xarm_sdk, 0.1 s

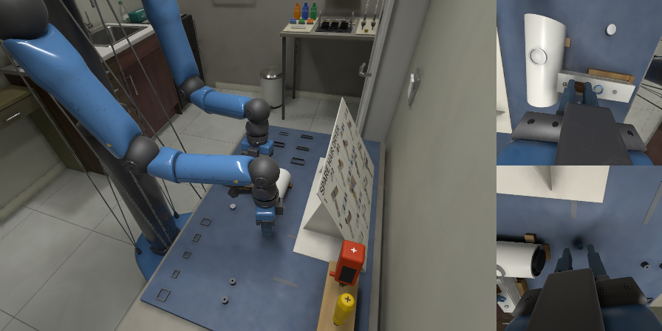R 531 -149 892, 0 0 -100, 25 -97 0, 32. L 440 29 918, 0 -18 -98, -100 3 0, 19. Base. Camera 691 -586 1566, -31 67 -68, 93 35 -8
right.set_servo_cartesian([531.5, -149.0, 892.4, -180.0, -0.3, 14.6])
right.set_gripper_position(290)
left.set_servo_cartesian([440.0, 28.9, 918.1, -179.7, -10.4, -91.6])
left.set_gripper_position(169)
base.move(0.0, 0.0, 0.0)

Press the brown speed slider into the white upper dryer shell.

right.set_servo_cartesian([533.5, -149.3, 891.7, -179.9, -0.2, 14.6])
left.set_servo_cartesian([440.3, 28.8, 918.7, -180.0, -10.2, -91.5])
left.set_gripper_position(81)
base.move(0.0, 0.1, 0.0)
